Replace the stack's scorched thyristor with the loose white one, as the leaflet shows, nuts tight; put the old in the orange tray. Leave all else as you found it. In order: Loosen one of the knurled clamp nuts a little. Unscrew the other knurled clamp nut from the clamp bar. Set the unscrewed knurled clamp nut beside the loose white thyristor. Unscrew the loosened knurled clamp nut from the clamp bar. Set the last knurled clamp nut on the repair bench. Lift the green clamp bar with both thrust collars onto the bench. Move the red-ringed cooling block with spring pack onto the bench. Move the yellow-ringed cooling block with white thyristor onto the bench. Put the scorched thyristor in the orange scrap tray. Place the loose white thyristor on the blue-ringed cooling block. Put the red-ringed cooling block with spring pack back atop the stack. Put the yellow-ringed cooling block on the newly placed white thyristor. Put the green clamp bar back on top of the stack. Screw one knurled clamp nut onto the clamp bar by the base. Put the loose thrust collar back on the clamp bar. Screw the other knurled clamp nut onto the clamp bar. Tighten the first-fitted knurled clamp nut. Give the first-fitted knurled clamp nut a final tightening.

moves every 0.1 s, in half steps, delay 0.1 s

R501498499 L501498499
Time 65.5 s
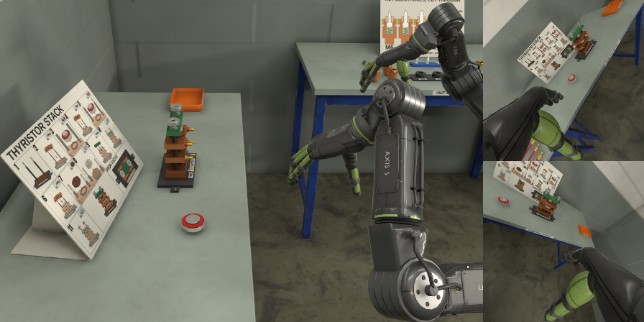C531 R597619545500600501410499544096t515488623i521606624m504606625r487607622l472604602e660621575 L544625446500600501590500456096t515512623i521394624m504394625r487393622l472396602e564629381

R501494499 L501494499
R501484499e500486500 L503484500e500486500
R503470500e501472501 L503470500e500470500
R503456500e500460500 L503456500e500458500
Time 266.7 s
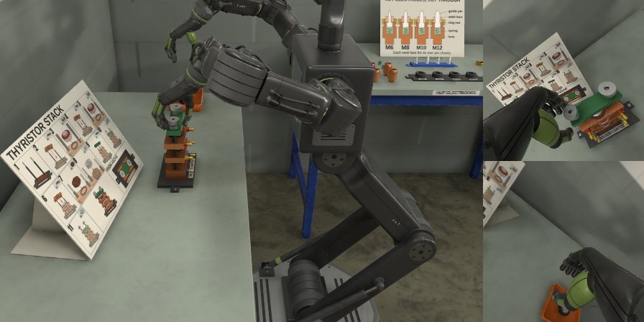C531 R455630637500600500400500497042t515518624i521575625m504575625r487576621l473578609e534602689 L460638539500600507600500500038t514477624i520421625m504428625r488428621l472425610e499577461

L507498545i501507500e481484543
L507498545i501509500m500503500
L506500544i500508499m500507499
L501500538i500502500m500509499
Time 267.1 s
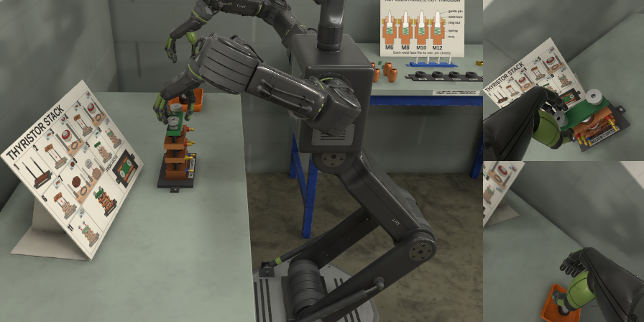C531 R455630638500600500400500497042t515518624i521575625m504575625r487576621l473578609e535602689 L460638548500600507600500500036t515479624i521430625m504424626r487422622l472425610e495574469

L484500518i500499500m500506499r501506500
L468500492i500497500m500501500r501507500
L468500470m500498500r500503500
L481498457r500500499
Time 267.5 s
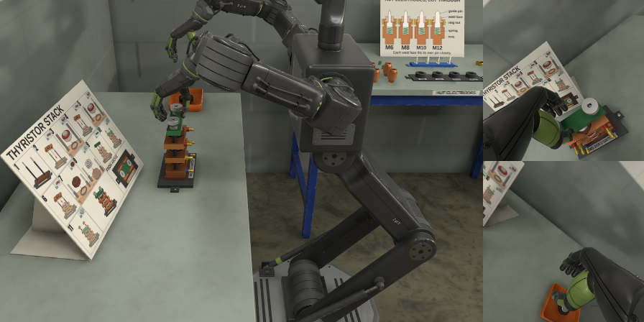C531 R455630638500600500400500497042t515518624i521575625m504575625r487576621l473578609e534602689 L455638548500600507600500499035t515479624i521428625m504429625r488428622l472425610e494576469

L494498453r500499500e519504462
L502498453
L514498456t493497500
L525498465t492493499
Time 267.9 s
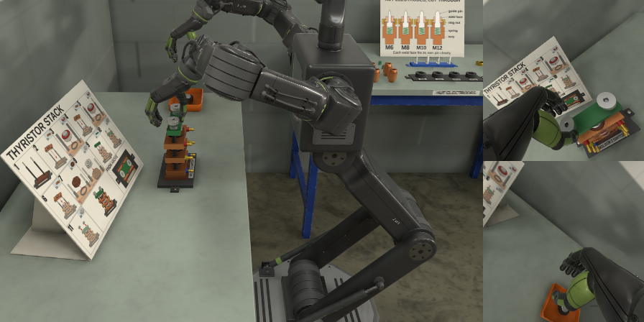C531 R455630638500600499400500497042t515518624i521575625m504575625r487576621l473578609e534602689 L455638541500600507600500499042t520485625i521428625m504428625r488427622l472425610e497577463

L531498487t495492499
L534498506t499498500
L523498525t501500500
L510498537
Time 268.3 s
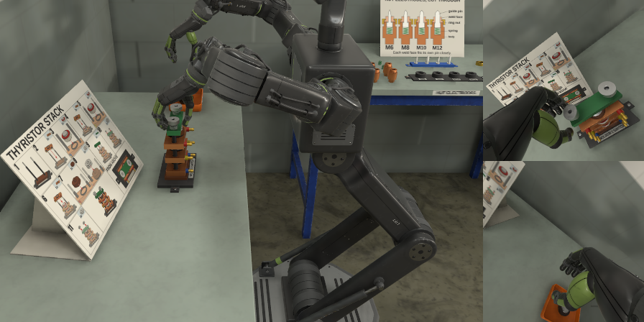C531 R455630637500600500400500497042t515518624i521575625m504575625r487576621l473578609e534602689 L460638539500600507600500500038t513478624i520421626m504428625r488427622l472425610e499577461

L507500545i501508499
L507500545i501510500e482486545
L506500544i500507499m501507499
L501500538i500501500m501509498
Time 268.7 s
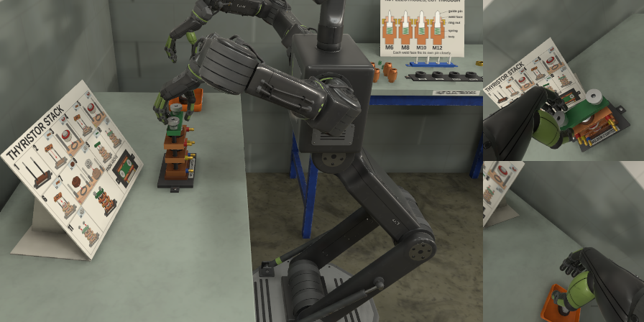C531 R455630638500600500400500497042t515518624i521575625m504575625r487576621l473578609e535602689 L460638548500600507600500500036t514478624i521430625m504424626r487422622l472425610e495574469

L484500518i500498500m501507499r501506499
L468500492m500501500r501507499
L470500471m500498500
L481498457500500500500m500498500r500499500
